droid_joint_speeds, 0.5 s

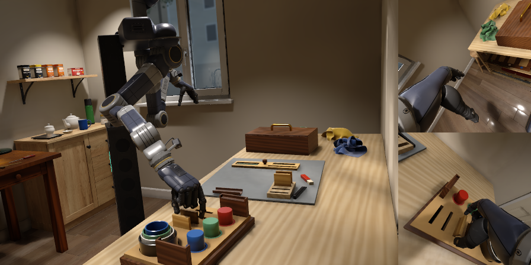R joints -27 -53 91 66 81 -46 -45, -10 -675 60, 0 -1 -100, 62 -78 0, 44, tips 15 6 125, 15 86 125, 6 44 66, -10 40 58, -22 41 52. L joints 39 7 6 141 19 -114 -18, 305 333 265, 0 0 -100, -97 -25 0, 96, tips 15 12 123, 21 -106 124, 4 -106 125, -13 -107 122, -28 -104 102. Torso joints 687. Base. Camera -220 -1501 432, 29 94 -18, 95 -31 -9

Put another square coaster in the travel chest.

[0.06, -0.01, 0.06, 0.30, -0.22, -0.15, 0.30, 0.53, 0.000, 0.000, 0.000, 0.000, 0.000, 0.000, 0.000, -0.001, 0.010, 0.000, 0.002, 0.009, 0.000, -0.002, 0.012, 0.00, 0.00, 0.00, 0.00, 0.00, 0.00, 0.00, 0.00, 0.000, 0.000, 0.000, 0.000, 0.000, 0.000, 0.000, 0.000, 0.000, 0.000, 0.000, 0.000, 0.000, 0.000, 0.000, 0.000, 0.000, 0.000, 0.000]
